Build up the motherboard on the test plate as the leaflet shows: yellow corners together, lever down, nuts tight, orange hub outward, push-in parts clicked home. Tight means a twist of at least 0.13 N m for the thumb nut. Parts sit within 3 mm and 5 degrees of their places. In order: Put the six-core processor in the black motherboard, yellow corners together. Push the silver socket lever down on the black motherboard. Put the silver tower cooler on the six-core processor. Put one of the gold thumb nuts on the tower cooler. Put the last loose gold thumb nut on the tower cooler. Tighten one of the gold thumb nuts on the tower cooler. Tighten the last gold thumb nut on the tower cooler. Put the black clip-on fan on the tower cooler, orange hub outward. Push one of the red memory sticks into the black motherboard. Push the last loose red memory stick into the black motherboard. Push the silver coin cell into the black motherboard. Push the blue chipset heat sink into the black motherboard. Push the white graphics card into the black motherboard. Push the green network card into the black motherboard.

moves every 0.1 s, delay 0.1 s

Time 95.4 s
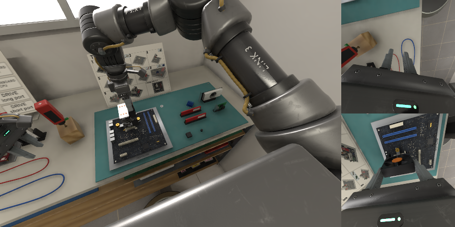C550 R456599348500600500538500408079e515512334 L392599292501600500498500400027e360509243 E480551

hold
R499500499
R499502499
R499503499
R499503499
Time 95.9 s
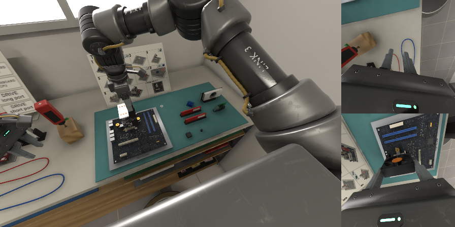C550 R455599347500600500538500408079e515513334 L392599292501600500498500400027e360509243 E480551

R499502499
R499502500
R500503500
R500504500
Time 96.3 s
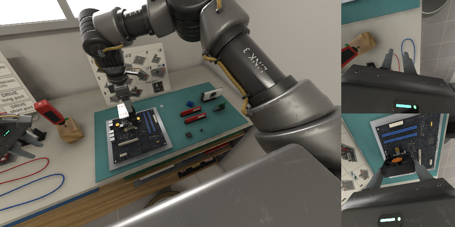C550 R455600347500600500538500408079e514514334 L392599292501600500498500400027e360509243 E480551

R500504500
R500504500
R501504500
hold
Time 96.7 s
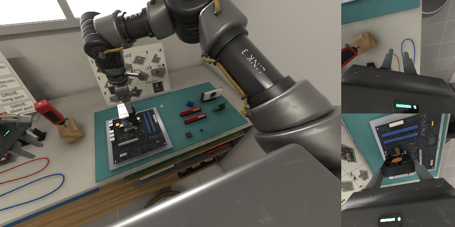C550 R455602347500600500538500408079e514515334 L392599292501600500498500400027e360509243 E480551

R501503500
hold
hold
R500500500501500500500
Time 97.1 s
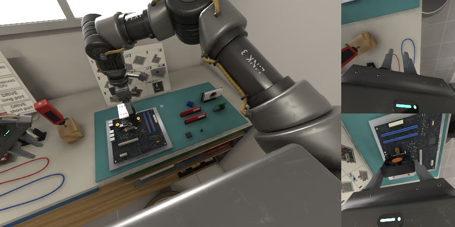C550 R455602347500600500538500407079e514515334 L392599292501600500498500400027e360509243 E480551

hold
hold
hold
R501506500
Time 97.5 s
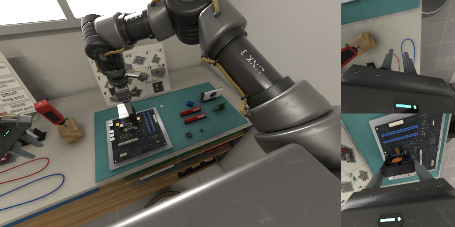C550 R455603347500600500538500407079e514515334 L392599292501600500498500400027e360509243 E480551

R501513500
R500518501
R500518501
R500514500
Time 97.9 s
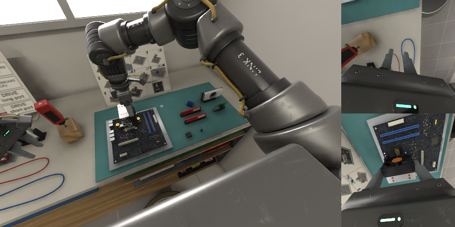C550 R455609347500600500538500407079e514519336 L392599292501600500498500400027e360509243 E480551

R500509500
R501507500
R501506501
hold
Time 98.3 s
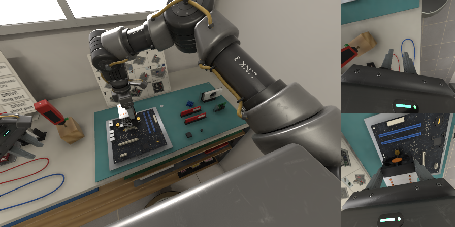C550 R455612347500600500538500407079e513521337 L392599292501600500498500400027e360509243 E480551

hold
hold
R500500501
hold
hold
hold
R500500500
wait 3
R500500500500500500521
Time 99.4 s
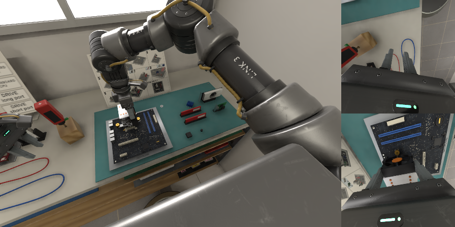C550 R455612347500600500538500407079e513521337 L392599292501600500498500400027e360509243 E480551

hold
hold
hold
hold
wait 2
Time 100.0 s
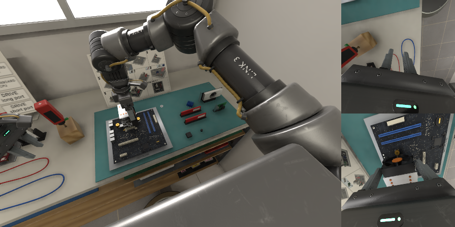C550 R455612347500600500538500407100e513521336 L392599292501600500498500400027e360509243 E480551

hold
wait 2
R501486500
R503474501
R512472502501500498500
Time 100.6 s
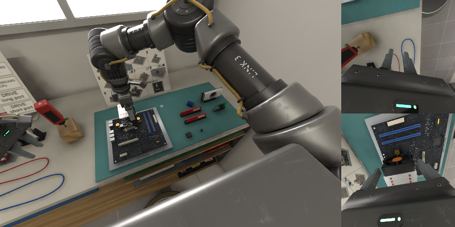C550 R455607347500600500538500407100e514518336 L392599292501600500498500400027e360509243 E480551

R525483502501500496500
R543500504502500493500
R557515506503500491460
R564524507504500489460e528501514
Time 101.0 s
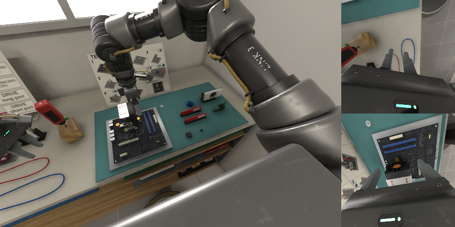C550 R470605349508600504538500407100e522515339 L392599292501600500498500400027e360509243 E480551

R565525506504500489460e526501512
R564524506504500489460
R564523505504500489460
R564524506504501489461
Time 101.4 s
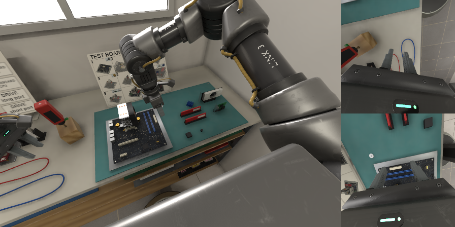C550 R495615351522597509538500407060e533517344 L392599292501600500498500400027e360509243 E480551

R565524506504501489500
R565524506504500489500e520512510
R562522506504500489500e519512509
R553519504504500491500e515512507
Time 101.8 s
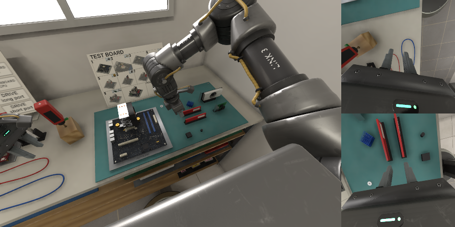C550 R521625354536592514537500407026e541522348 L391599292501600500498500400027e360509243 E480551

R540515503503500493500
R523508502
hold
R501500500500500499500
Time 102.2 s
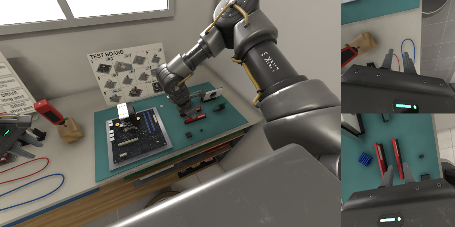C550 R532629355542589517537500407026e545524350 L391598292501600500498500400027e360509243 E480551

hold
hold
hold
hold
R501504500
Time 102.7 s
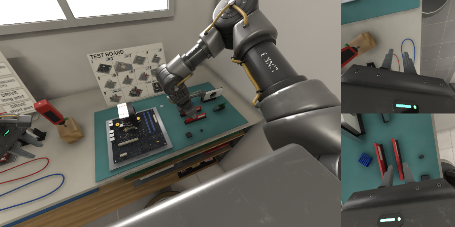C550 R532629355542589517537500407026e545524350 L391598292501600500498500400027e360509243 E480551

R502509501
R505513502
R506514503
R506511503
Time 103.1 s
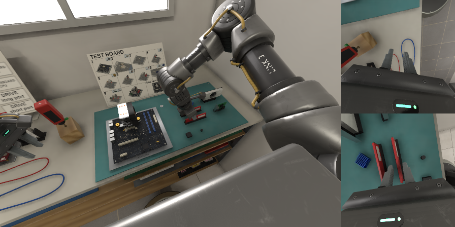C550 R533633356542589517537500407026e545528351 L392599292501600500498500400027e360509243 E480551

R504507502
hold
hold
hold
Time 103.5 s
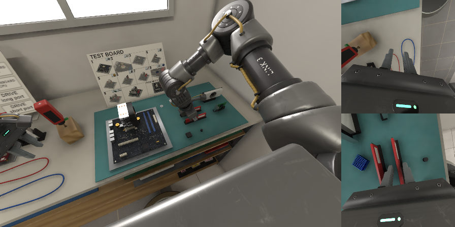C550 R534635356542589517537500407026e546530352 L392598292501600500498500400027e360509243 E480551

R500500499500500501474
hold
hold
hold
hold
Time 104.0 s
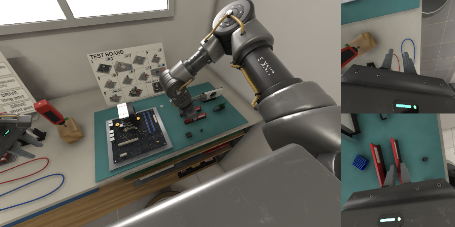C550 R534635356542589517537500407006e546529352 L391598292501600500498500400027e360509243 E480551

hold
hold
R499500502501500500500
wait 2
R500489502
R498478501501499500500
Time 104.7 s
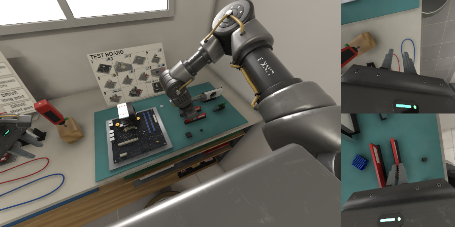C550 R534635356542589517538500407005e546529352 L391598292501600500498500400027e360509243 E480551

R492472500501495500500
R484475498500489500500
R467482496500477500500e475482489
R453490495500466499500e462487487
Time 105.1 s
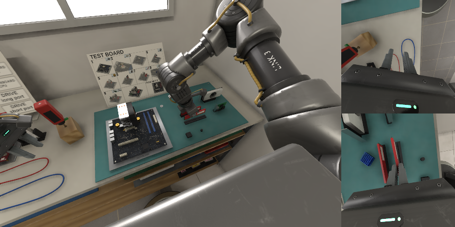C550 R530625356539589522547501412005e543520349 L391598292501600500498500400027e360509243 E480551

R443496493500459499500e458492486
R441497492500458500500
R441497492500458500500
R441497492500458500500
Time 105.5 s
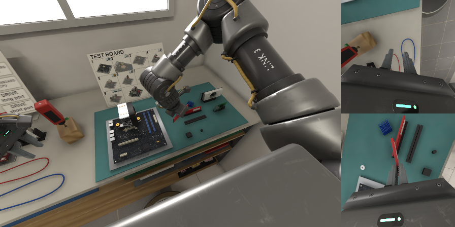C550 R508623353523589539586500450005e529518343 L392599292501600500498500400027e360509243 E480551

R441497491500458500500
R440497490500458501500e485498492
R441498490500458501500e490499495
R446501490500461501500e495503499
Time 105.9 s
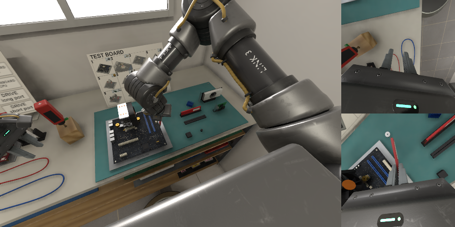C550 R484622349499589546600499505005e521518340 L392599292501600500498500400027e360509243 E480551

R461509493500472501500
R479515496500485501500
R493512500
hold
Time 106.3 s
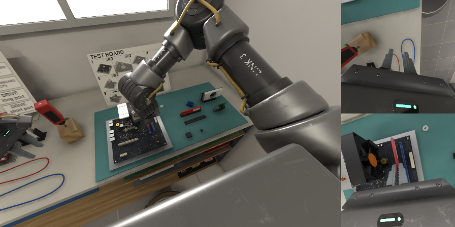C550 R470626346483589542593499538005e520522341 L392599292501600500498500400027e360509243 E480551

R500500500
hold
hold
hold
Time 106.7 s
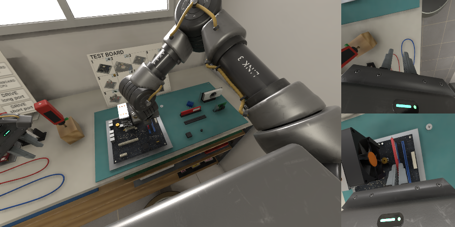C550 R470626346483589542593500538005e520522341 L392599292501600500498500400027e360509243 E480551

hold
R501501500
R502502499
R502502498
R501502498
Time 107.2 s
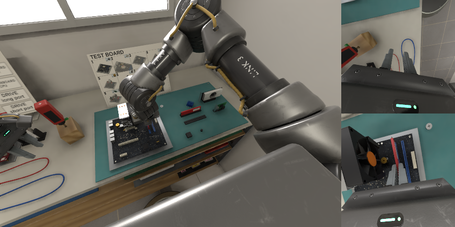C550 R471627346483589543593500538005e520523341 L392599292501600500498500400027e360509243 E480551

R501503499
R501504499
R501505500
R500505500
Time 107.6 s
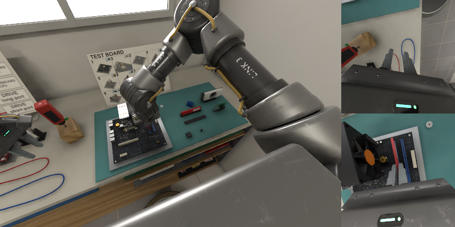C550 R471629346483589542593500538005e519524341 L392599292501600500498500400027e360509243 E480551

R500505500
R500506500
R500508500499500500500
R500509500
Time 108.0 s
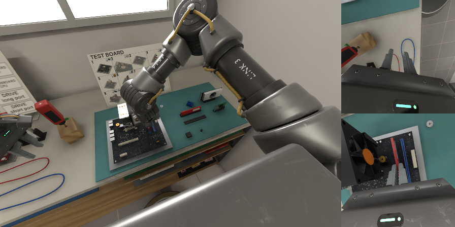C550 R471629346483588544593500537005e518525342 L391599293501600500498500400027e360509244 E480551

R500501501499500500500
hold
hold
R500501500
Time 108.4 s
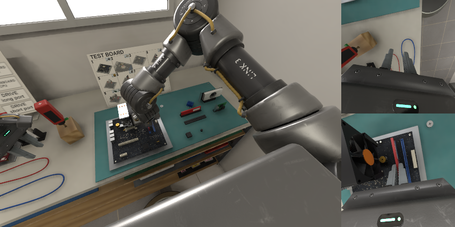C550 R471629346482589543593500537005e519525341 L392599292501600500498500400027e360509243 E480551

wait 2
R500501499499500500500
R500502499
hold
R501503499
hold
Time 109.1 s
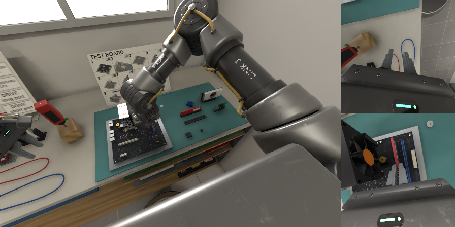C550 R471629346482589543593500537005e519525341 L391599292501600500498500400027e360509244 E480551

R500503500
R501503499
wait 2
R499503499
hold
R500503500
hold
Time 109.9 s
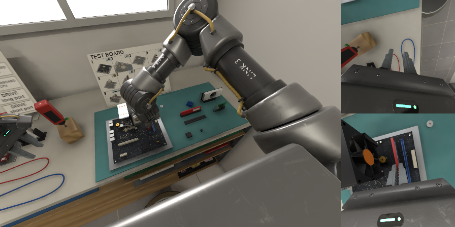C550 R471629346483589543593500537005e519525341 L391599292501600500498500400027e360509244 E480551

R499503501
R500503501
R501503501
R502503501
hold
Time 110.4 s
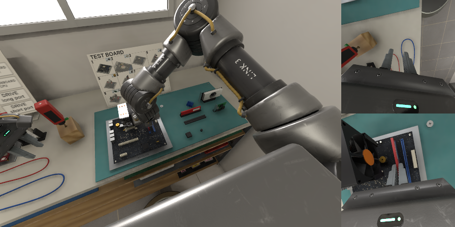C550 R471629346482589543593501537005e520525342 L391599292501600500498500400027e360509244 E480551

hold
R502503500
R502503499
hold
R502503498
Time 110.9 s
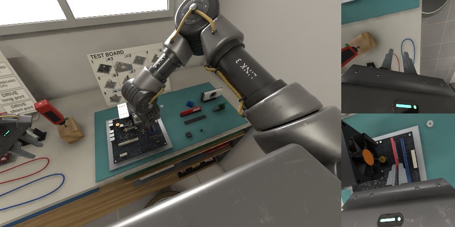C550 R471629346482588543593501537005e520525342 L392599292501600500498500400027e360509243 E480551

R501503498
R500503498
R499503498
R498503498
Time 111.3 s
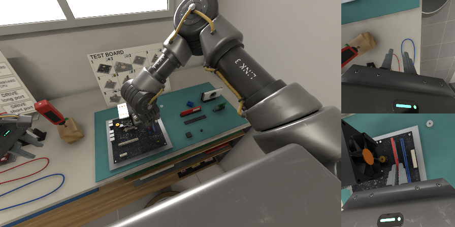C550 R471629346482588543593500537005e519525341 L391599292501600500498500400027e360509243 E480551

R498503499
R497503500
hold
R496503501
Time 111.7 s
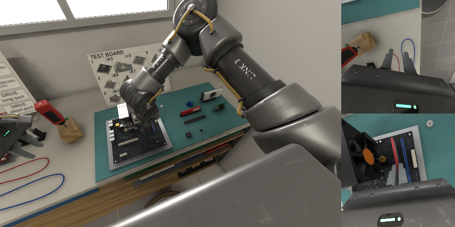C550 R470629346483589543593500537005e518525341 L391599292501600500498500400027e360509244 E480551

R496503502
R497503503
R497503504
hold
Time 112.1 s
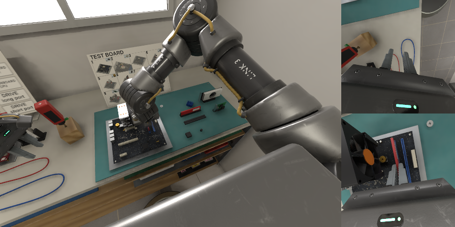C550 R470629346483589543593500537005e519525342 L391598293501600500498500400027e359509244 E480551

R497503505
R498503505
R499503504
R500503503500501500500
R501503502
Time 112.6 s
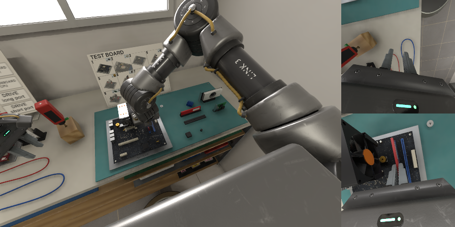C550 R470629346483589542593500538005e519525342 L391599293501600500498500400027e360509244 E480551

R502503500
hold
R502503499499499500500
hold
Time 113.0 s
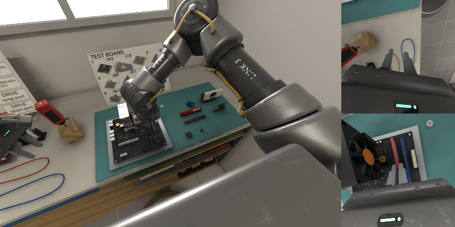C550 R471629346483589543593500537005e520525342 L392599292501600500498500400027e360509244 E480551

R501503498
R501503499499499499500
R502503499
R503503499
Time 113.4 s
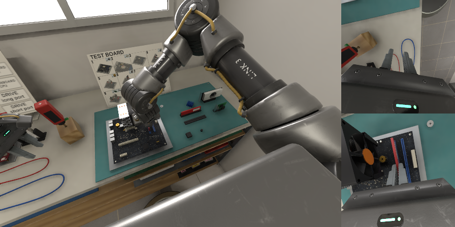C550 R471629346482589543592501538005e520525342 L392599292501600500498500400027e360509244 E480551

R503503498
R504503498
R504503498
R502502499500500499500
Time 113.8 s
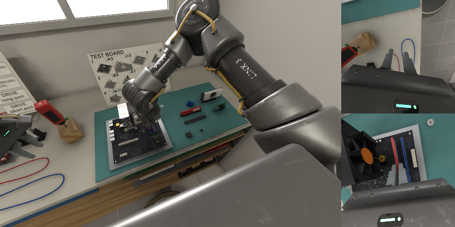C550 R471629345482589542593501538005e521526342 L392599292501600500498500400027e360509243 E480551

R501502499500501499500
R501502499
R501503499499501500500
R501504499
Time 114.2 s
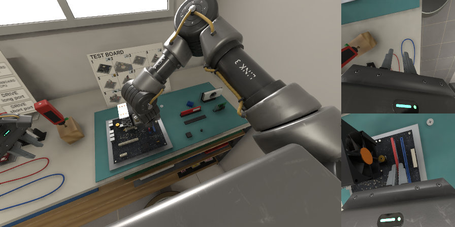C550 R471630345482589543593501537005e520526342 L392599292501600500498500400027e360509243 E480551

R501504500499501500500
R501505500
R501506500500500500500
R501506499
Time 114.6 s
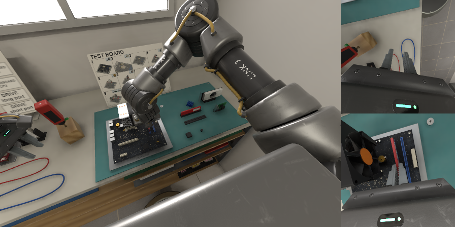C550 R471630346482589542593501537005e520526342 L392599292501600500498500400027e360509243 E480551

R501507499
R501507499498499500500
R501507500498499499500
hold
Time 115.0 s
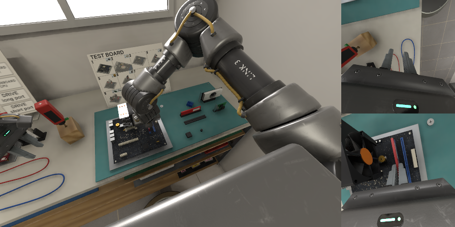C550 R471630346482589543593501537005e520527343 L391599293501600500498500400027e360509244 E480551

R500500501500500500500
hold
hold
hold
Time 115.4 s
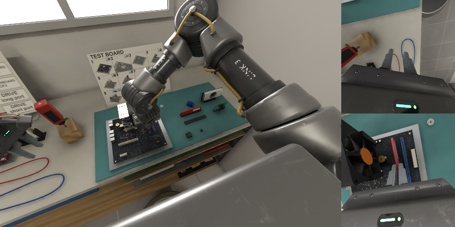C550 R471630345482589543593501537005e520526342 L392599292501600500498500400027e360509243 E480551

hold
hold
hold
R500499501
R500498501
hold
hold
R500500500
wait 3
R500500500500500500515
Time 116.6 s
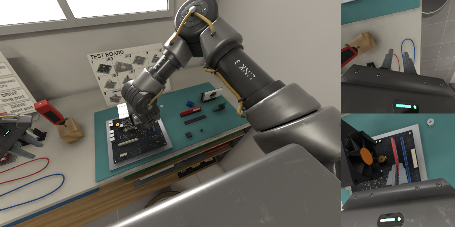C550 R471630345482589543593501537005e520526342 L392599292501600500498500400027e360509243 E480551

R500500500500500500509
hold
hold
hold
